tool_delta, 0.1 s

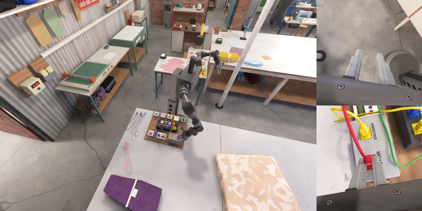R 218 1375 746, -56 81 15, 26 0 97, 13. L 884 1227 1707, 26 85 -46, -87 0 -50, 27. Base. Camera 2391, -1 75 66, 100 1 0

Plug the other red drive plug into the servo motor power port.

R497500504500500500487 L500500500 B500500500
